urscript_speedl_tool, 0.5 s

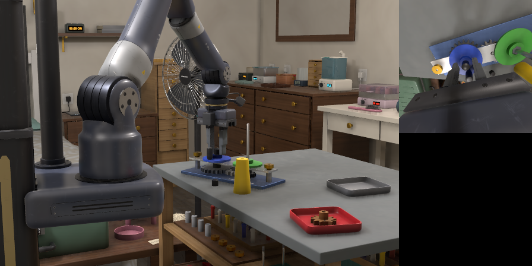R 49 311 1662, 1 100 0, 75 0 -66, 33. Base. Camera 389, 0 16 99, 100 1 0

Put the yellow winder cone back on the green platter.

speedl(in_tool([-0.003, 0.007, -0.042, 0.00, 0.00, 0.00]), a=5)
rq_move(121)
set_base([0.000, 0.000, 0.000])
